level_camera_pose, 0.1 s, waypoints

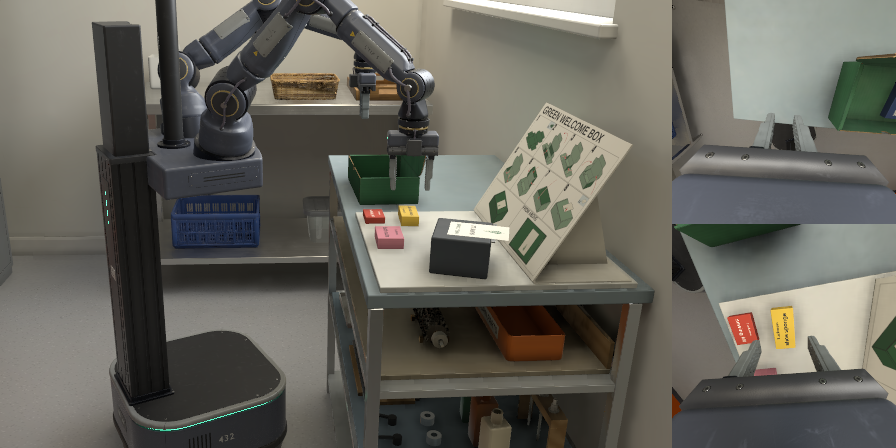R 177 454 1546, 0 100 0, 100 0 0, 67. L 89 391 2069, 0 100 0, 11 0 -99, 26. Base. Camera 554, 1 34 94, 100 -2 0
R544613637500600500600500500067 L522598767500600500511500401026 B500500500

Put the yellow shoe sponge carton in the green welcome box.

R544615637500600500600500499067
